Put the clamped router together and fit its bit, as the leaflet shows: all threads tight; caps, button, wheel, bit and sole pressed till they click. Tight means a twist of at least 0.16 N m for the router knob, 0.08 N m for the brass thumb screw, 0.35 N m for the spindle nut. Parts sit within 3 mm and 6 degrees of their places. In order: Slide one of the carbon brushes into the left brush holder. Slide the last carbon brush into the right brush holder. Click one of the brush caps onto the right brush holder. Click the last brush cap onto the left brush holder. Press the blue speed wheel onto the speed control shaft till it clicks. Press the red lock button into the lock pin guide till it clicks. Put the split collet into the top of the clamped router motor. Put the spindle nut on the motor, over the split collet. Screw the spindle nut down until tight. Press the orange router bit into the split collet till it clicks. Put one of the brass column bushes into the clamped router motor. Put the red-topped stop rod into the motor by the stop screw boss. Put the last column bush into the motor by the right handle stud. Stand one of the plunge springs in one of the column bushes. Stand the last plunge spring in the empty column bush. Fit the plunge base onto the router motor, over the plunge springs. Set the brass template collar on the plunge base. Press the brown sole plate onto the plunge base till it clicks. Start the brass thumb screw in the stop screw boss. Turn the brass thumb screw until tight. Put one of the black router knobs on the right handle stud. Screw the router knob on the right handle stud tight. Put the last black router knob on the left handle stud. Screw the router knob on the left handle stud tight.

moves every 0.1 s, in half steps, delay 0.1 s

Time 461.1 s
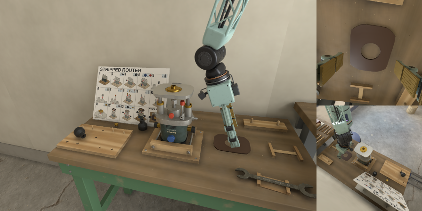C527 R573619407533594490530500595128e574435369

R489498505
R492498502
R496500501
hold
hold
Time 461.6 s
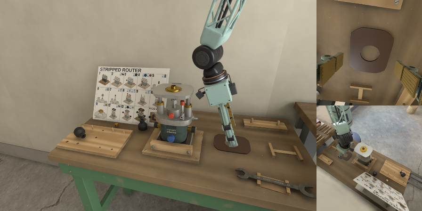C527 R571619408533594490530500595128e573436368

hold
R506510498
R512520497
R514532496
R511538495500502500500
R505534497
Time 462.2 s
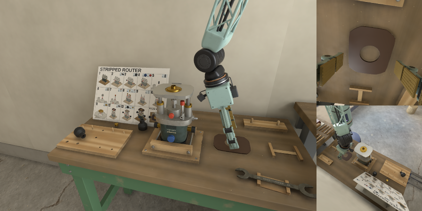C527 R573623408533594489531500595128e573440371

R502520499501500502478
R500508500
hold
hold
hold
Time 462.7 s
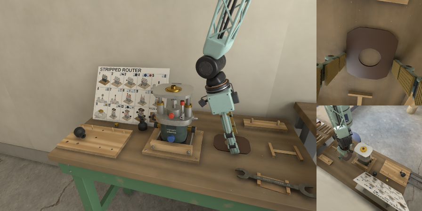C527 R574627407532594489531500595114e573441372

hold
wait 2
R500492500
R500484500
R500476500500500500490
R500472500
